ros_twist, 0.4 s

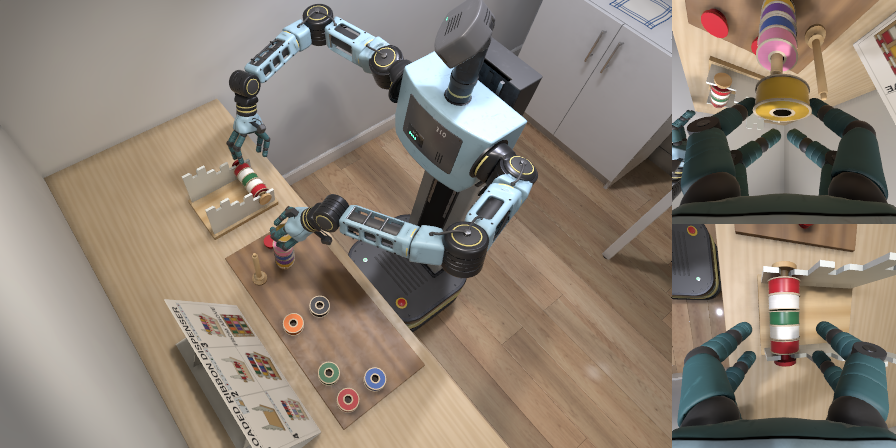R 470 -378 151, 24 33 -91, 97 0 26, 66, tips 19 -41 131, 19 41 131, -19 41 131, -19 -42 131. L 561 -59 222, 34 -54 -77, 85 53 0, 49, tips 19 31 131, 19 -34 131, -19 -11 126, -19 11 126. Base. Camera 860 524 1333, -33 -40 -86, -81 59 4

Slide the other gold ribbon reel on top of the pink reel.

right_twist: {linear: {x: 0.000, y: 0.000, z: 0.000}, angular: {x: 0.00, y: 0.00, z: 0.00}}
right_gripper: {position: 0.067}
right_thumb: {thumb_x: 0.000, thumb_y: 0.000, thumb_z: 0.000}
right_index: {index_x: 0.000, index_y: 0.000, index_z: 0.000}
right_middle: {middle_x: 0.000, middle_y: 0.000, middle_z: 0.000}
right_ring: {ring_x: 0.000, ring_y: 0.000, ring_z: 0.000}
left_twist: {linear: {x: 0.001, y: -0.015, z: 0.004}, angular: {x: 0.00, y: 0.00, z: 0.00}}
left_gripper: {position: 0.035}
left_thumb: {thumb_x: 0.000, thumb_y: 0.023, thumb_z: 0.007}
left_index: {index_x: 0.000, index_y: -0.034, index_z: 0.012}
left_middle: {middle_x: 0.000, middle_y: -0.033, middle_z: 0.009}
left_ring: {ring_x: 0.000, ring_y: 0.032, ring_z: 0.009}
cmd_vel: {linear: {x: 0.000, y: 0.000}, angular: {z: 0.000}}
